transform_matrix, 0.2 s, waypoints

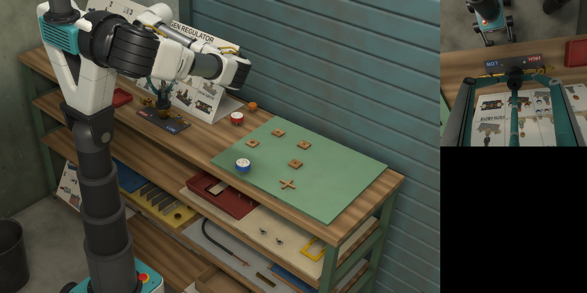R 425 134 964, 0 0 -100, 64 77 0, 29, tips 0 -19 198, 19 12 199, -17 13 199. Base. Camera -761 -1120 1971, 62 52 -59, 64 -77 1
matrix: -0.768 0.640 -0.001 0.425 0.640 0.768 0.005 0.134 0.004 0.003 -1.000 0.964; gripper: 0.029; thumb: 0.000 -0.019 0.198; index: 0.019 0.012 0.199; middle: -0.017 0.013 0.199
base: 0.000 0.000 0.000

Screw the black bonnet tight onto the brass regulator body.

matrix: -0.220 0.976 -0.003 0.424 0.976 0.220 -0.003 0.134 -0.002 -0.004 -1.000 0.964; gripper: 0.014; thumb: 0.000 0.000 0.191; index: -0.008 -0.003 0.189; middle: 0.007 -0.002 0.189
